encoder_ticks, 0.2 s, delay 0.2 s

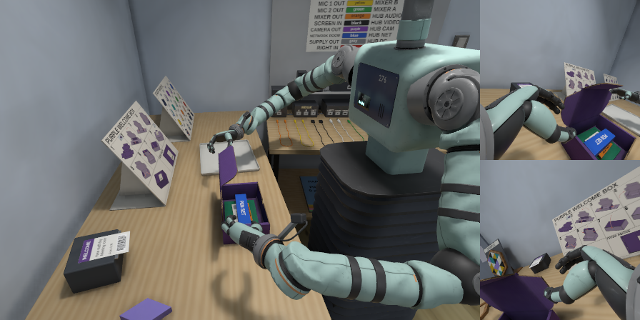R joints 25 61 -45 97 -5 14 136, 502 -190 165, 12 96 -24, 99 -12 0, 37, tips 13 15 104, 18 64 105, 4 64 105. L joints 11 34 -3 95 118 -65 15, 460 191 157, -11 -89 -43, -97 20 -17, 37, tips 12 -15 105, 18 -64 105, 4 -64 105. Torso joints 298. Base. Camera 509 670 590, -8 -87 -48, -100 10 -2
2333,2737,1538,3147,1995,2206,3597,37,13,15,104,18,64,105,4,64,105,2175,2429,2008,3129,3386,1312,2220,37,12,-15,105,18,-64,105,4,-64,105,298,0,0,2048

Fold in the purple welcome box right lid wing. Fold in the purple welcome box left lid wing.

2336,2736,1535,3146,1996,2201,3599,37,13,15,104,18,65,105,4,64,105,2131,2337,2044,3112,3347,1480,2285,37,12,-14,104,18,-65,105,4,-64,105,298,0,0,2048
